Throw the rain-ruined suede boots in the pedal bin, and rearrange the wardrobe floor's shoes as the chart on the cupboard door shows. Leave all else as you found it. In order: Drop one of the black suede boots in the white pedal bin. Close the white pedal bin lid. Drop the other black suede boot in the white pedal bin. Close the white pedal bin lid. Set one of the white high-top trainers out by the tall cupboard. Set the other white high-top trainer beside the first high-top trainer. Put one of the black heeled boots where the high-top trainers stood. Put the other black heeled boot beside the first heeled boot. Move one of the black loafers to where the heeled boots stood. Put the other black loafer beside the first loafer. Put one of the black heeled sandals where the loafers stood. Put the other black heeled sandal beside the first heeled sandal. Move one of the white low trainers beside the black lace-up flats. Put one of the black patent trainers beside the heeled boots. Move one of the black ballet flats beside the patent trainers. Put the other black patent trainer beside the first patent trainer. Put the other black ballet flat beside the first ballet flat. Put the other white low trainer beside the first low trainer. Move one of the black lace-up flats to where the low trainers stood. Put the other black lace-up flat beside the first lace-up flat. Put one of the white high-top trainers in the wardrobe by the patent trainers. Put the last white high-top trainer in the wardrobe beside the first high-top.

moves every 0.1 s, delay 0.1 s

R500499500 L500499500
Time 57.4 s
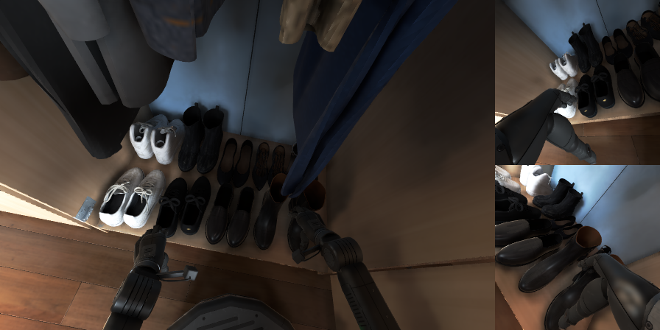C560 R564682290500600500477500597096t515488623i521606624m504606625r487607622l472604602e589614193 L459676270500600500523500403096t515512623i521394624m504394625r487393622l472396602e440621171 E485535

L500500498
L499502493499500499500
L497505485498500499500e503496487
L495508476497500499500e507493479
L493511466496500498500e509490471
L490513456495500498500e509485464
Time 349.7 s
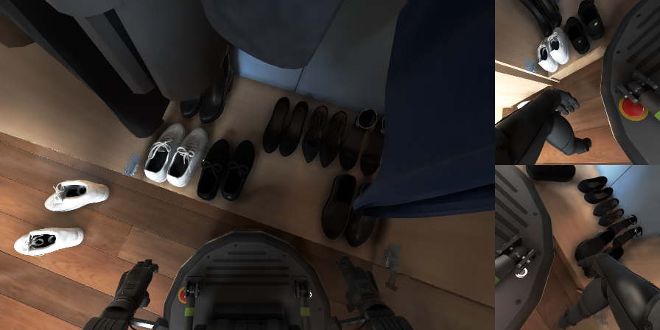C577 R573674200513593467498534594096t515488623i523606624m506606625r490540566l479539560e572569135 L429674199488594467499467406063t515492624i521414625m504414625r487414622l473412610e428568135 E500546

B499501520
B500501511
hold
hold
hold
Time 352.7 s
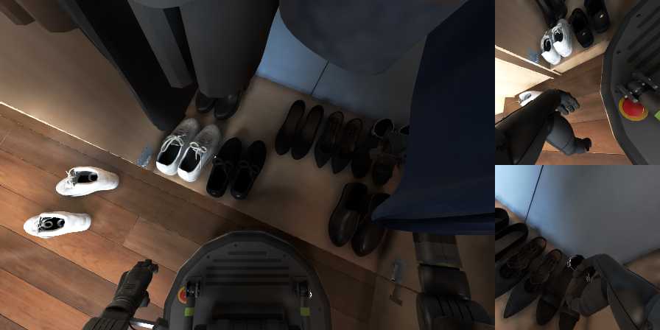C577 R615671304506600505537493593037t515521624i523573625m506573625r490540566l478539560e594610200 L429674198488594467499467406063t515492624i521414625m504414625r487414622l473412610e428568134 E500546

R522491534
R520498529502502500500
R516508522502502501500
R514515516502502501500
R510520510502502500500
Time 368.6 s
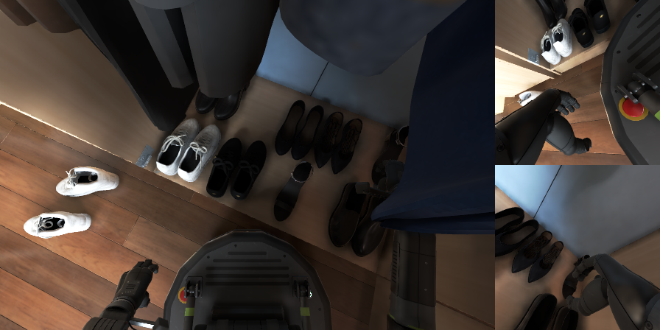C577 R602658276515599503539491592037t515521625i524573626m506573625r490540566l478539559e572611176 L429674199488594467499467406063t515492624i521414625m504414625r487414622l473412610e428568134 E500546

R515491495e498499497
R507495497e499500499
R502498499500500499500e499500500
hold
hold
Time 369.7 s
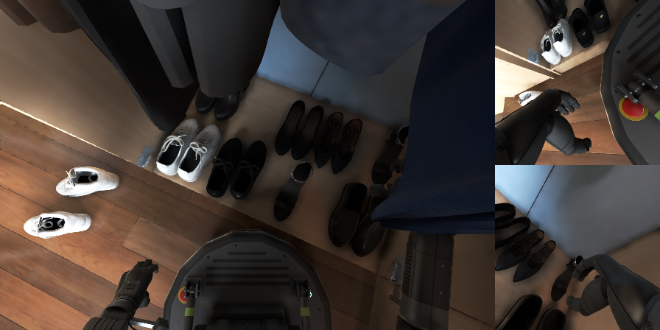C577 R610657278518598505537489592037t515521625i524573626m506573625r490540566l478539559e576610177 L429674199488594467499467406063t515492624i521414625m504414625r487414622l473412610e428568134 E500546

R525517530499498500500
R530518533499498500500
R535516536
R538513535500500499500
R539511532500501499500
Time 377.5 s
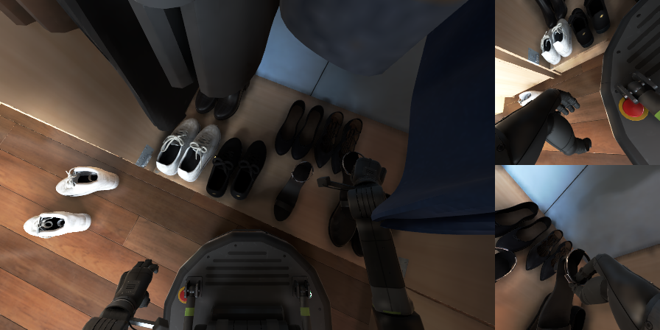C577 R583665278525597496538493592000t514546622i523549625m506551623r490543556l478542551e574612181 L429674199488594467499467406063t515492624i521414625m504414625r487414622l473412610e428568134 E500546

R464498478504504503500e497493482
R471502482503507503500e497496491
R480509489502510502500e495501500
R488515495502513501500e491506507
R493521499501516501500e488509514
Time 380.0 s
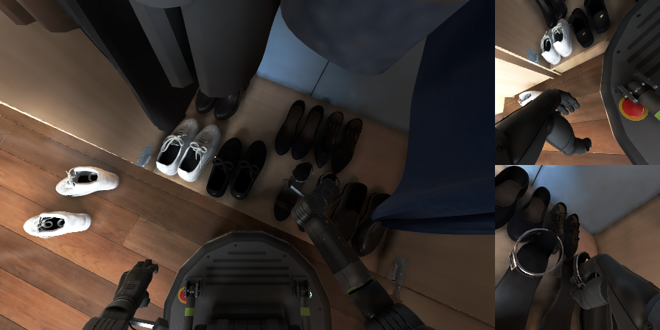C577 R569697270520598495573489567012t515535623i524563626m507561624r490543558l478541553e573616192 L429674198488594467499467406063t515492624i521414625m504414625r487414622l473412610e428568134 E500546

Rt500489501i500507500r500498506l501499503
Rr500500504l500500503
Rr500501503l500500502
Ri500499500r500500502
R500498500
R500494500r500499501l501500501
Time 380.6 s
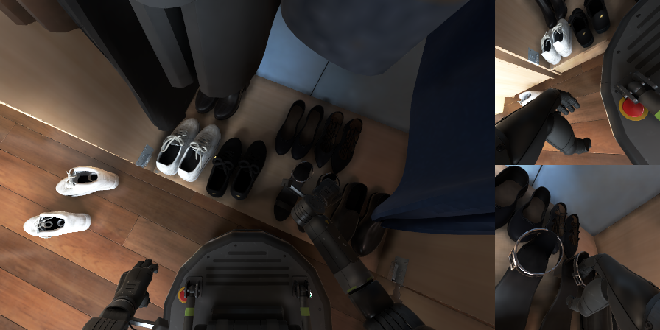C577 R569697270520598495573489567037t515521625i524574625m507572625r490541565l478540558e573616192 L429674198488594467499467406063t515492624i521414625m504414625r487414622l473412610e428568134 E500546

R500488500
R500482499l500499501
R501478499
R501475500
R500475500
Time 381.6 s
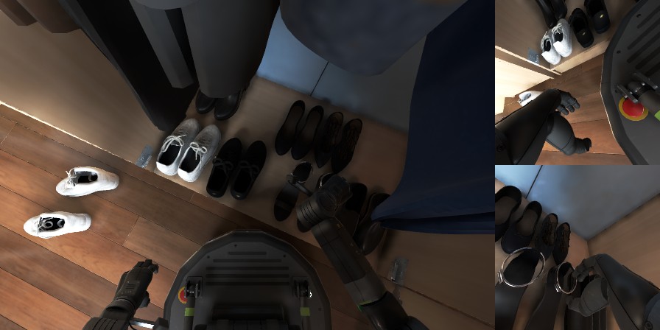C577 R569680270520598495573489567037t515521625i524573625m507573625r490540566l479539560e577614187 L429674199488594467499467406063t515492624i521414625m504414625r487414622l473412610e428568134 E500546

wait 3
R500500501
hold
R500500500
hold
hold
Rt500499500i500502500m500501500
Rt500492501i500510502m499506501r500499505l500500501
Rt500480501i499519502m499517502r499501525l501498514
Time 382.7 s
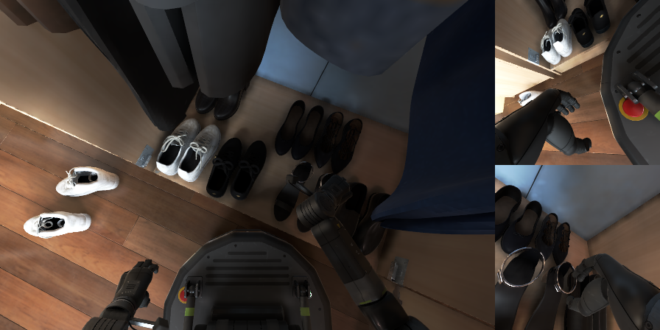C577 R569680270520598495573489567037t515521625i524573625m507573625r490540566l479539560e576614187 L429674199488594467499467406063t515492624i521414625m504414625r487414622l473412610e428568134 E500546

Rt500472499i498527499m498524502r497526550l499510538
Rt500475498i497519498m498524500r497554549l494542546
Ri498513497m498518498r498563528l491562528
Rm499510498r500543506l494551506
Rr501517498l499526494
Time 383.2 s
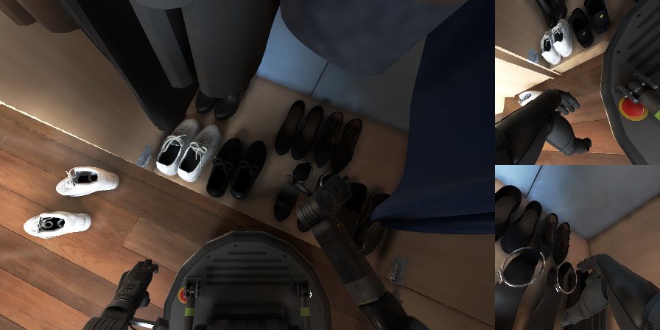C577 R569680270520598495573489567096t515490624i521603625m504602626r487587623l474575609e576614187 L429674199488594467499467406063t515492624i521414625m504414625r487414622l473412610e428568134 E500546

Rr500507499l501509496
R496498502500499501500t500504501i500499500r500499500l500502499
R489495506500496503500t500509502i500497501m500498500r500498500
R482491509500493505500t500503501i500499500r500498500
R478488511501491507500i500498501m500496500r500499500
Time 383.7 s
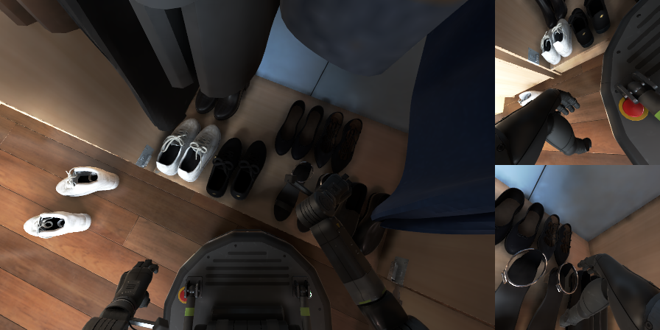C577 R567679271518598495572490569096t515492624i521604625m504606625r488604622l472601604e576614188 L429674199488594467499467406063t515492624i521414625m504414625r487414622l473412610e428568134 E500546

R474485514501490508500
R470482517502488508500
R468479519503486508500e505502512
R467475519504485509500e507501513
R468473519505486508500e505501513
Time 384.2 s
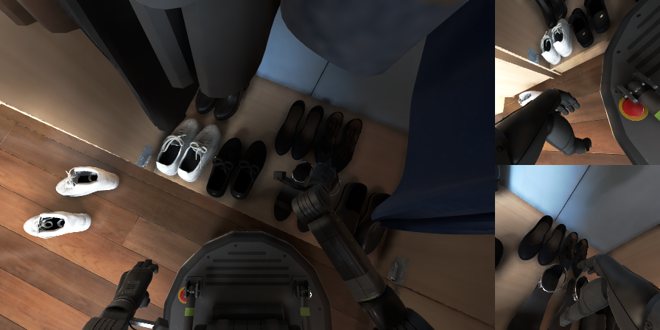C577 R552671279505600500557497582095t515492624i521602625m504602625r488603622l472601604e577615191 L429674198488594467499467406063t515492624i521414625m504414625r487414622l473412610e428568134 E500546

R469471519506486508500
R474473518506487507500
R478475515505489505500
R482479512505491504500
R485481511505492504500
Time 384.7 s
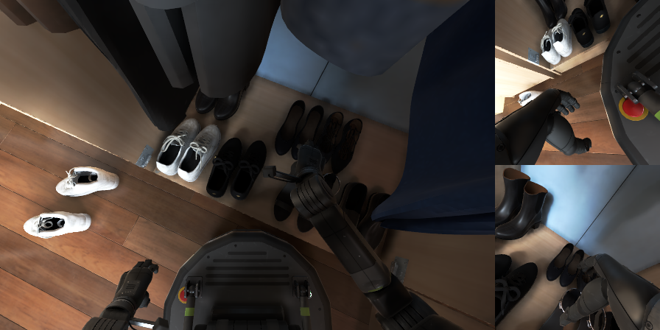C577 R536657289491599509536495593095t515492624i521602625m504602625r488603622l472601604e579615198 L429674198488594467499467406063t515492624i521414625m504414625r487414622l473412610e428568134 E500546

R490486507504494503500
R495493503
hold
hold
hold
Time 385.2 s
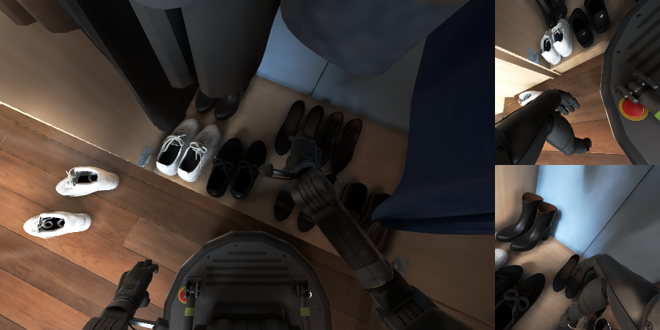C577 R531651292487598513528491596095t515492624i521602625m504602625r488603622l472601604e580616200 L429674198488594467499467406063t515492624i521414625m504414625r487414622l473412610e428568134 E500546

B500500504
B501501513
B502502527
B502503542
B503504554
B504505563
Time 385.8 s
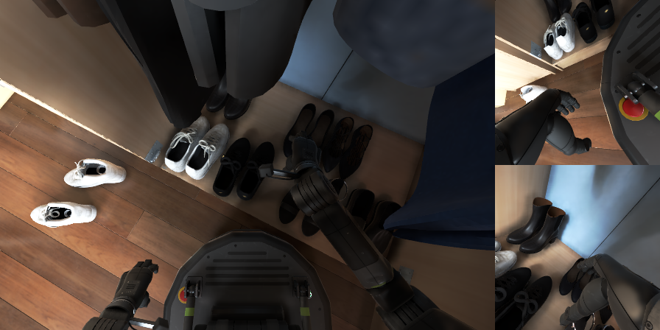C577 R531651292487598513528491596095t515492624i521602625m504602625r488603622l472601604e580615200 L429674198488594467499467406063t515492624i521414625m504414625r487414622l473412610e428568134 E500546

B504505569
B504505573
B504506575
B504506572
B504505567
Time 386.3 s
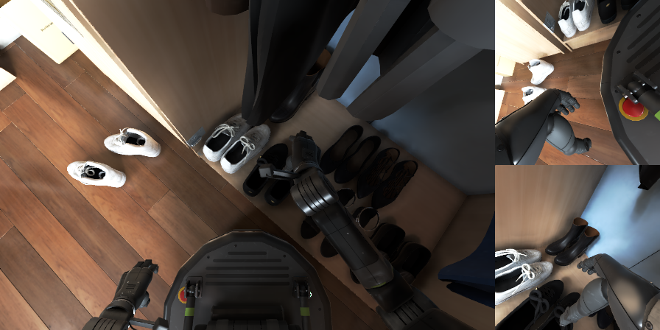C577 R531651292487598513528491596095t515492624i521602625m504602625r488603622l472601604e580616200 L429674198488594467499467406063t515492624i521414625m504414625r487414622l473412610e428568134 E500546

B503504558
B502503545
B502502532
B501501518
hold
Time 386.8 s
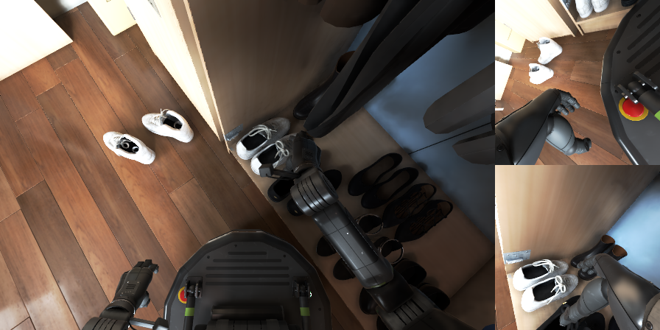C577 R531651292487598513528491596095t515492624i521602625m504602625r488603622l472601604e580616200 L429674199489594467499467406063t515492624i521414625m504414625r487414622l473412610e429568134 E500546

hold
hold
hold
R500505501498497499500
R500511501496494498500
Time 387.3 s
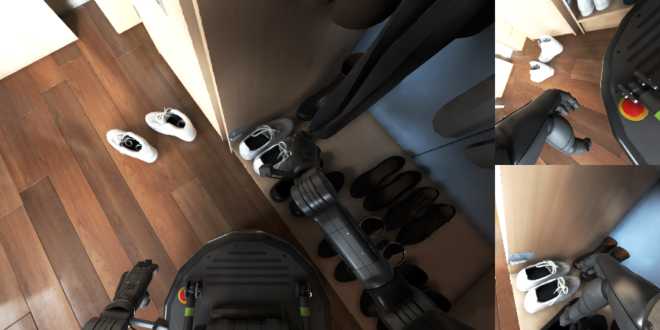C577 R531651292487598513528491596095t515492624i521602625m504602625r488603622l472601604e580616200 L429674198488594467499467406063t515492624i521414625m504414625r487414622l473412610e428568134 E500546

R501516502494492498500
R501518502493491499500
R501521504491489499500
R502525504490486498500
R503525505490485499500
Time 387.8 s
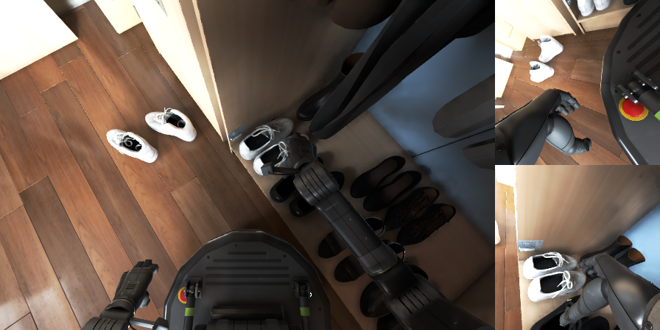C577 R532661293489599500513502599095t515492624i521602625m504602625r488603622l472601604e584615207 L429674198488594467499467406063t515492624i521414625m504414625r487414622l473412610e428568134 E500546

R503525506491485500500
R504523508491484502500
R505521508492484503500
R506518511494485505500
R505517514495485507500
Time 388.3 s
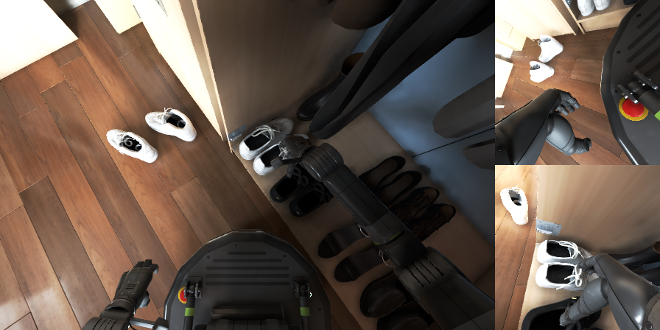C577 R533674296491598480484518597095t515492624i521602625m504602625r488603622l472601604e590611220 L429674198488594467499467406063t515492624i521414625m504414625r487414622l473412610e428568134 E500546

R505517518496485508500
R505517520498486509500
R505515520500489509500
R503512518501491509500
R502511518502493508500
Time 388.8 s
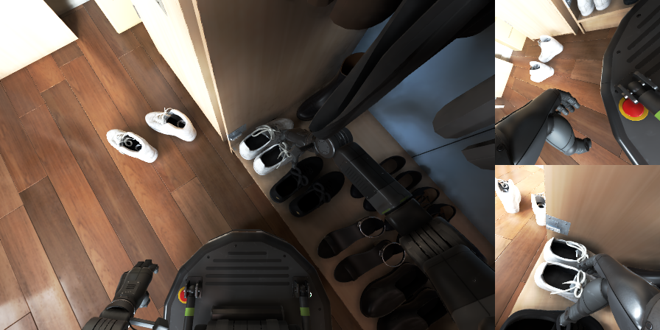C577 R536683305484594471457520588095t515492624i521602625m504602625r488603622l472601604e592607234 L429674198488594467499467406063t515492624i521414625m504414625r487414622l473412610e428568134 E500546

R501510517502495506500
R500506510502497504500
hold
hold
hold
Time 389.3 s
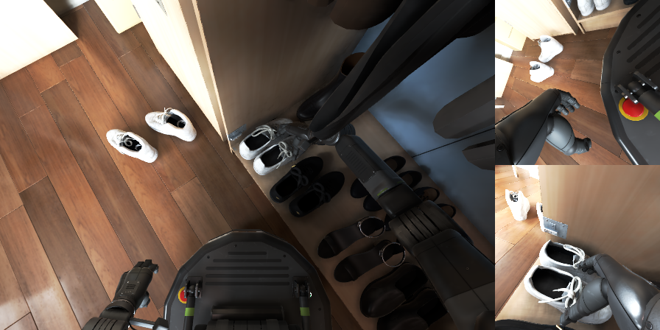C577 R536688311477593472449513585095t515492624i521602625m504602625r488603622l472601604e587606241 L429674198488594467499467406063t515492624i521414625m504414625r487414622l473412610e428568134 E500546

hold
hold
R501499499
R501499498
hold
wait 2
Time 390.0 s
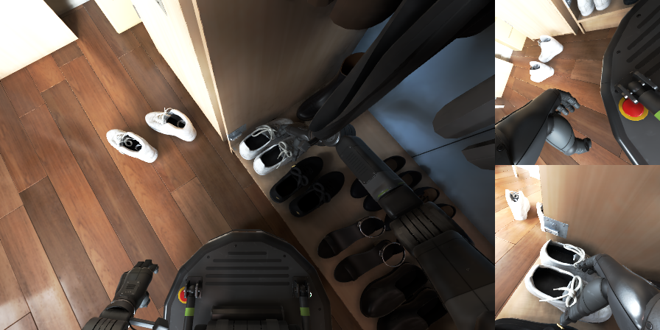C577 R536688311477593472449513585095t515492624i521602625m504602625r488603622l472601604e587606240 L429674198488594467499467406063t515492624i521414625m504414625r487414622l473412610e428568134 E500546

R499508498499500500500t500501500i500499500r500498500l501499501
R499516497t500508502i500498501m500497500
R499519496t500502500i500500499m500498500r500499500
R499517496500501499500t500505501i500498500r500499500
R500513495t501514502i500492502m500496501
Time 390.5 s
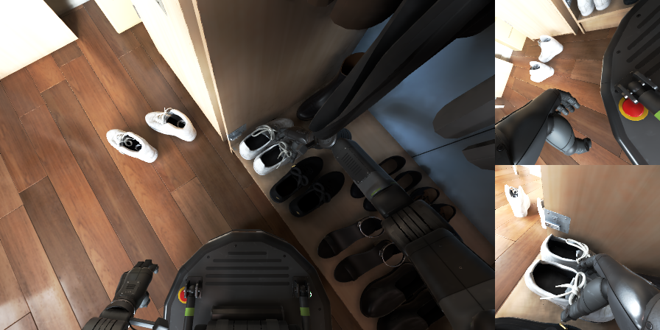C577 R536695310477593471449514585089t515496625i521600626m504600625r488601622l472600605e584608241 L429674198488594467499467406063t515492624i521414625m504414625r487414622l473412610e428568134 E500546

R501509495500500500500t500497499i500499500m500499500
R501511495i500502499
R500516494m500501500
R498520494
R497520495t500502500i500497500m499499500r499500500l500501500
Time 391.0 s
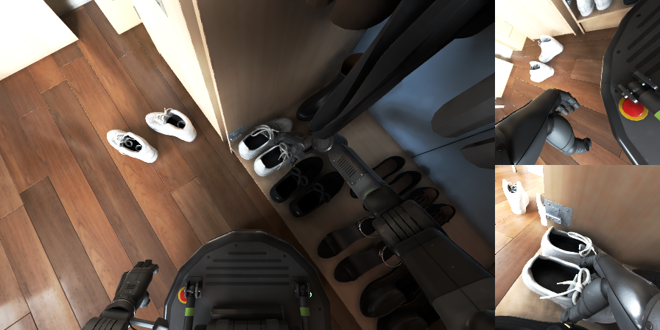C577 R536701308477593472449513585090t515494624i521600625m504599625r488602622l472600604e580609242 L429674199488594467499467406063t515492624i521414625m504414625r487414622l473412610e428568134 E500546

R498511498t500505500i500494500m499500500l499503499
Rt500501500i500494500m500501500
R500501499i500495500
Rt500502500i500499500m501500500r501500500l500501499
Rt500520502i500493501m500495500r501498500
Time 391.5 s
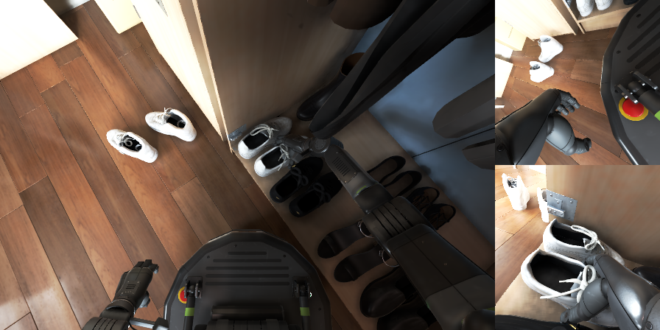C577 R536705307477593471449514585088t515494624i521594625m504600626r487601622l472604603e575609243 L429674198488594467499467406063t515492624i521414625m504414625r487414622l473412610e428568134 E500546

Rt501537500i500484501m500490500r501496501l500499500
Rt502545496i499476500m500488500r500494501l500499501
Rt501537495i499474499m500487499r500492501l500498502
Rt501537493i499472498m500485499
hold
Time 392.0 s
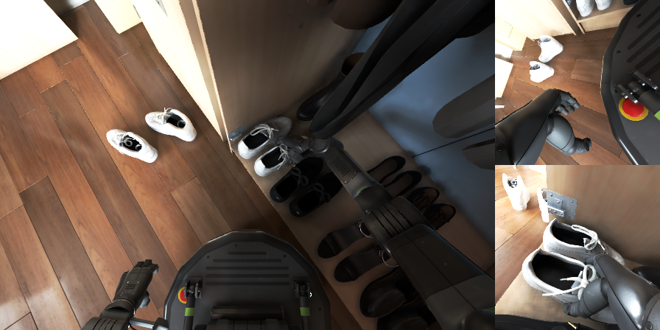C577 R536705307477593471449514585069t516509625i521591626m504595625r488598622l472603603e575609243 L429674198488594467499467406063t515492624i521414625m504414625r487414622l473412610e428568134 E500546

Rr500494500
Rr500494500l500499501
R500497501
R501492502i500475498r501493500
R502485503m501489499l500498501
R503477503501500500500e521495495
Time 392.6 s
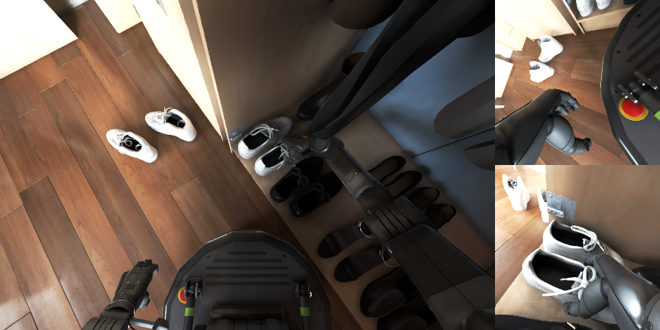C577 R536704307478593471449515585066t516510625i521589625m504592625r487595622l472601604e576609243 L429674198488594467499467406063t515492624i521414625m504414625r487414622l473412610e428568134 E500546

R503471502e526494493
R503464501t500535493i499476498r500493500l500498501
R502458501
R502455502
R502455502
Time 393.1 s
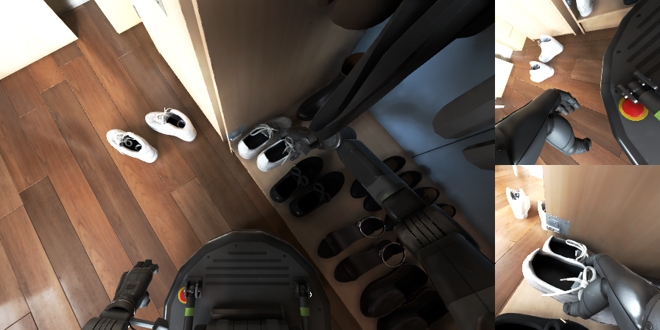C577 R537687309478593471449514585066t516509625i521588626m504591625r487594622l472599605e589606239 L429674198488594467499467406063t515492624i521414625m504414625r487414622l473412610e428568134 E500546

R502460501
R501469500
R500482500
R500492500
Rt499536493r501493500
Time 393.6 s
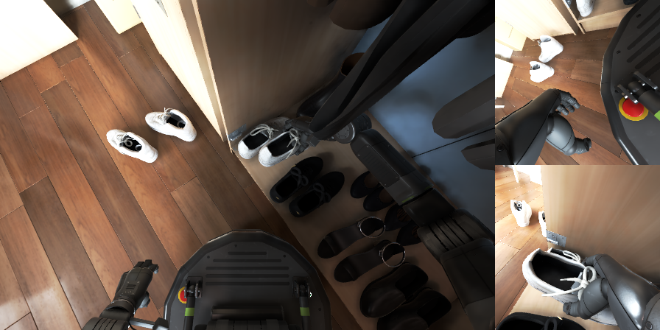C577 R538672309478593471449514585066t516509625i521588626m504591625r487594622l472599605e598602237 L429674198488594467499467406063t515492624i521414625m504414625r487414622l473412610e428568134 E500546

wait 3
R499498501
hold
Rt498536493l501500500
hold
hold
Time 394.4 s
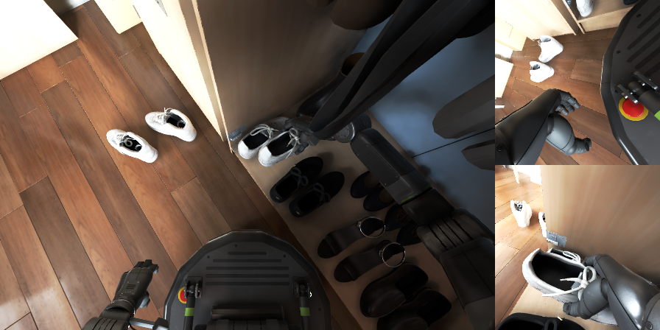C577 R538672309477593471449514585066t516509625i521588626m504591625r488594622l472599605e598602237 L429674198488594467499467406063t515492624i521414625m504414625r487414622l473412610e428568134 E500546

R493499493498501498500
R486501485497502497500l499500500
R479502479496504497500
R477502476495505497500
R473501473495507496500
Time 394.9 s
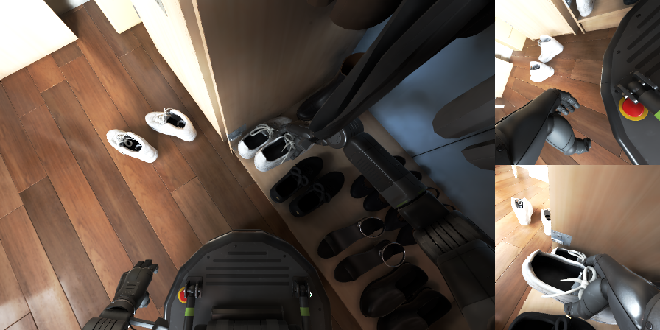C577 R533673304479592468452519586065t515509625i521588626m504592625r488594622l472600604e596604236 L429674198488594467499467406063t515492624i521414625m504414625r487414622l473412610e428568134 E500546

R471500471495509495500
R470496472496512495500
R470493474497514495500
R474491477499515496500
R477488481500516497500
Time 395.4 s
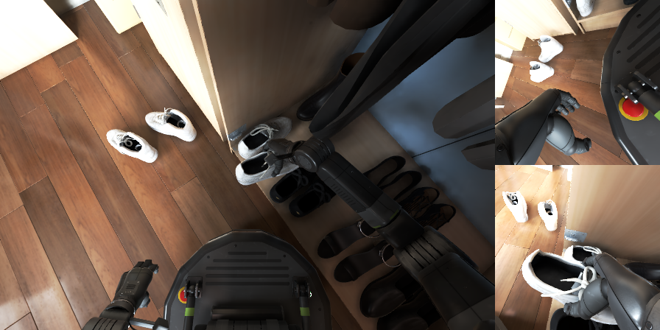C577 R518672289480591464471529591065t515509625i521588626m504592625r488594622l472600605e589611228 L429674198488594467499467406063t515492624i521414625m504414625r487414622l473412610e428568134 E500546

R482486486501517497500
R485484489502518498500
R488483491502518499500e484507484
R491482493503518500500e485506485
R493482495504517500500
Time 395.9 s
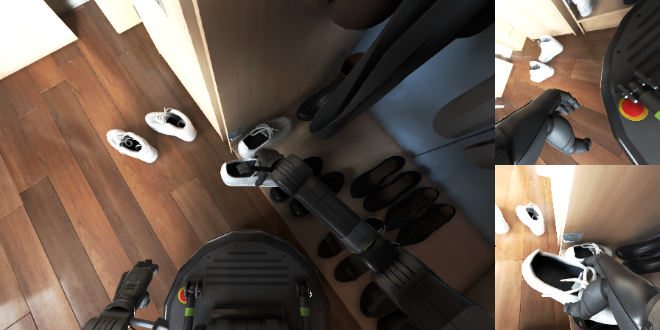C577 R508666282474593474503528596065t515509625i521588626m504592625r488594622l472600605e579616217 L429674198488594467499467406063t515492624i521414625m504414625r487414622l473412610e429568134 E500546

R495481496504517501500
R497480497504517502500
R500481498504518502500
R501482498504517502500e492501492
R501481498504516502500e499500500
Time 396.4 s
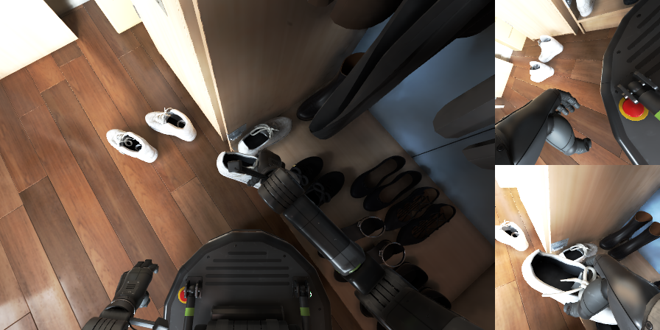C577 R506656281466594490533522592065t515509625i521588626m504592625r488594622l472600605e571618208 L429674198488594467499467406063t515492624i521414625m504414625r487414622l473412610e429568134 E500546

R502484499503514502500e503499505
R502486499503512502500e503499506
R503488499503510501500e500500502
R502489499502508501500
R501493500501504501500
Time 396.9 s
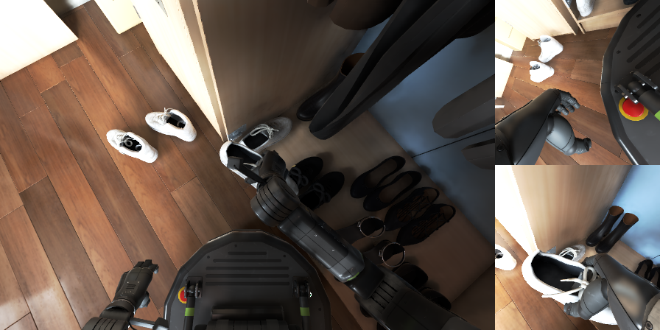C577 R507649281462592506555517582065t515509625i521588626m504592625r488594622l472600605e571618209 L429674198488594467499467406063t515492624i521414625m504414625r487414622l473412610e429568134 E500546

Rt500535493m501490500r500492501l501501500
hold
hold
Rt501535493i500477498r500493500l499500500 B499499496
Rl499501499 B494495483
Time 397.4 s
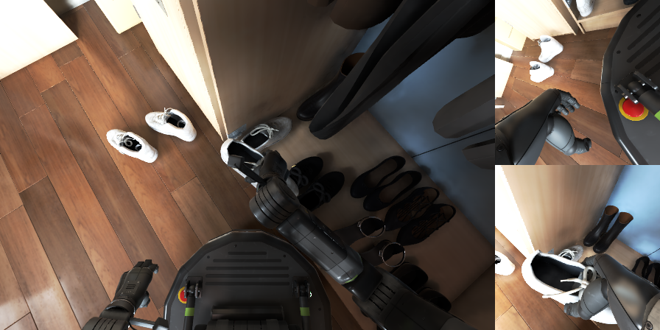C577 R507648281462592508558517580066t514509625i521588626m504592626r487594622l473601604e570618208 L429674198488594467499467406063t515492624i521414625m504414625r487414622l473412610e429568134 E500546

B488490465
B483486449
Rl500489505 B480483439
B479483437
B481484441
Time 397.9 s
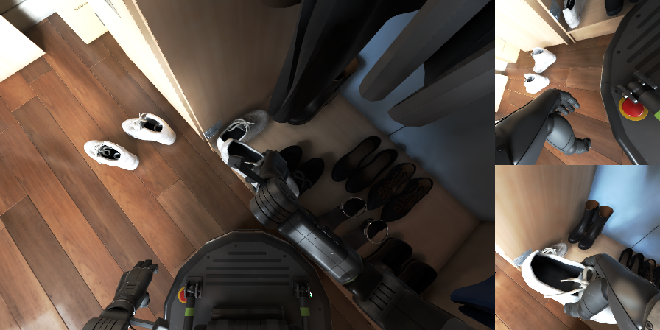C577 R507647281462592508558517580066t514509625i521588626m504592626r487595622l472599604e570618208 L430674198488594467499467406063t515492624i521414625m504414625r487414622l473412610e429568134 E500546

Rt501536493r500492501l501496502 B484487451
B489491466
B495496484
Rt498537493m500492499r501495500l502500500
hold
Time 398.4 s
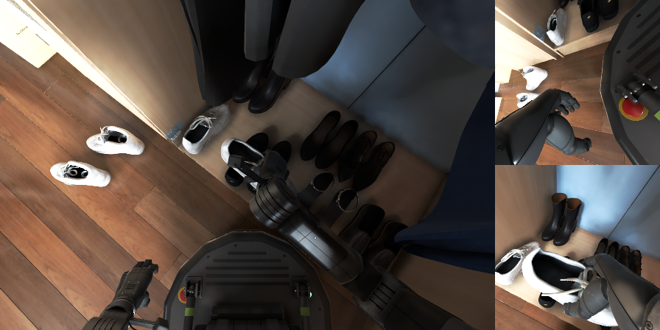C577 R507648282461592508557517580065t517508625i521587626m504590626r487592622l471596607e570618209 L429674199488594467500467406063t515492624i521414625m504414625r487414622l473412610e428569135 E500546

hold
hold
Rt498536493m501491499l502500500
hold
hold
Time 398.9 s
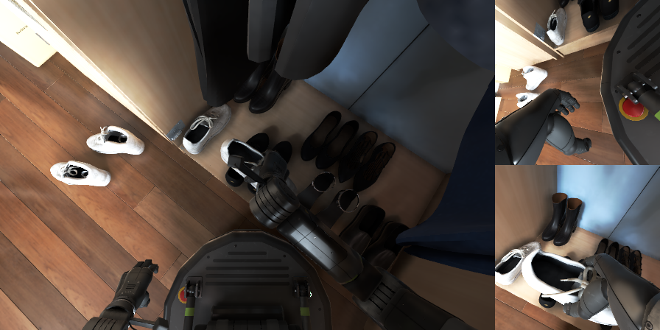C577 R507648281462592508558517580066t516509625i521587626m504591626r488593622l472598606e570618208 L429674198488594467499467406063t515492624i521414625m504414625r487414622l473412610e429568134 E500546

R510501503500504500500
R520504506501508499500
R529506509501511499500
R534507511501514499500
R540509512501516499500e511497495
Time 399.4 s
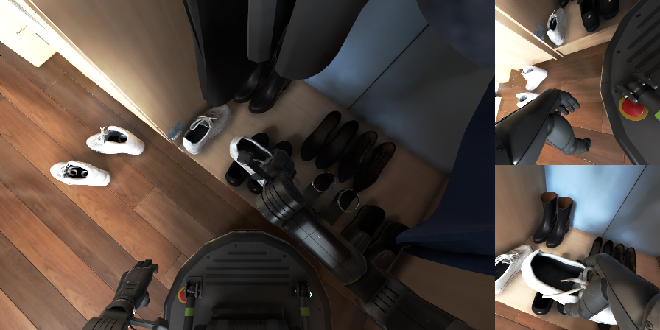C577 R514650284463592512565516574066t515509625i521587626m504591626r488594622l473599605e572618206 L429674198488594467499467406063t515492624i521414625m504414625r487414622l473412610e429568134 E500546

R545511512502517498500e513497495
R547509511503518498500t500536493r500494500l500499500e512497494
R549509510503518498500e511497493
R550507508503517498500e510497493
R551507505503517497500l500498501e510497493
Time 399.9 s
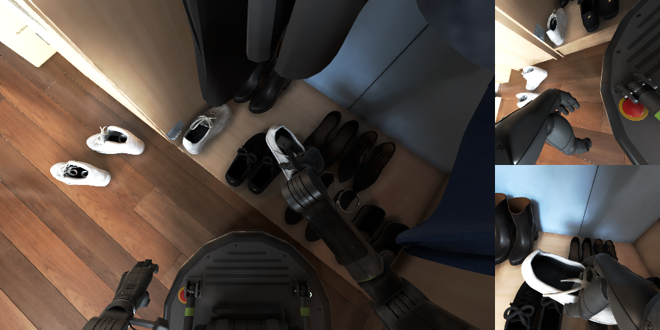C577 R538655291471592526585512551066t516508625i521587626m504591626r488593622l472599605e578616203 L429674198488594467499467406063t515492624i521414625m504414625r487414622l473412610e428568134 E500546

R551505503503517497500e510496493
R551504501503517496500e510495493
R551503499504516496500e510495493
R551502498504516496500e510496492
R551501496504516496500e509496492
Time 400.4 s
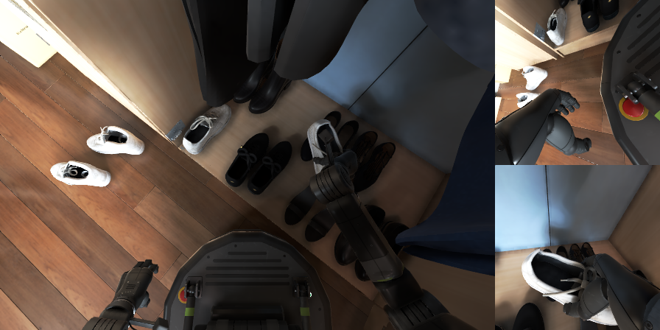C577 R566659293486591538597505522066t516508625i521587626m504591626r488593622l472598606e584614199 L429674198488594467499467406063t515492624i521414625m504414625r487414622l473412610e428568134 E500546

R551499494504515496500e509495492
R551498491504515495500e510494491
R550496491504515495500e509495492
R550497490504514496500e509495493
R549500490503514497500e508495495
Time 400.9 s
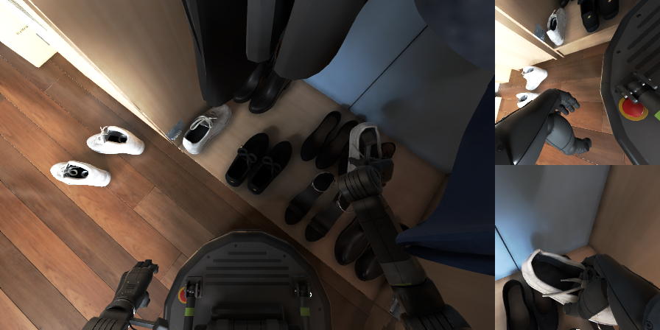C577 R594660290505589546600497494066t516508625i521587626m504591626r488593622l472598606e589611194 L429674198488594467499467406063t515492624i521414625m504414625r487414622l473412610e428568134 E500546

R549503492501514498500e508496500
R548508493500514501500r500494500l502499500e507498506
R546512495498514504500e506499511
R545514496497514506500e506500516
R542513497497515508500e507500519
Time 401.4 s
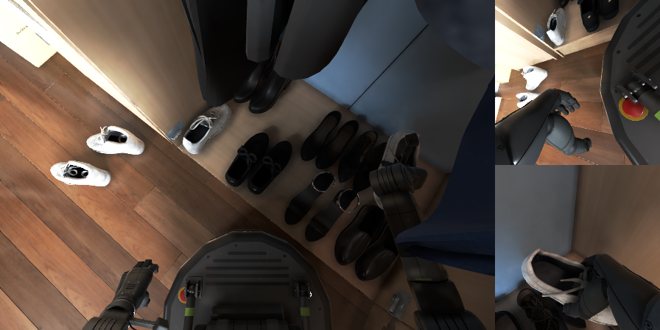C577 R620664286516588544595498469066t516508625i521587626m504591626r487593622l472598606e593610195 L429674198488594467499467406063t515492624i521414625m504414625r487414622l473412610e428568134 E500546

R539514496497515509500e507499521
R536514497497513509500
R532516498498512508500
R525522499499509506500
R519528500500506504500
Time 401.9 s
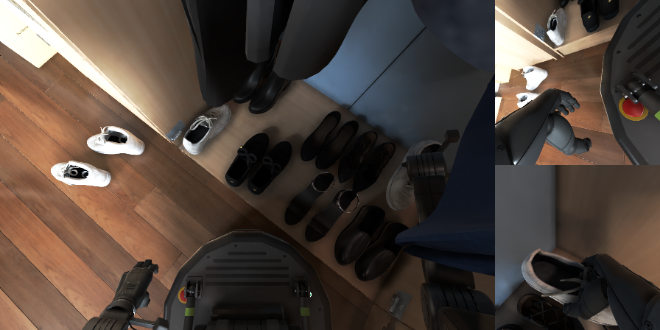C577 R641673285512592536584510446066t516508625i521587626m504591626r487593622l473598606e596609206 L429674199488594467499467406063t515492624i521414625m504414625r487414622l473412610e428568134 E500546

R513534501500503502500t497537493r501494500l500499500
R508538503500501501500
R504538503
R502535503
R501528502
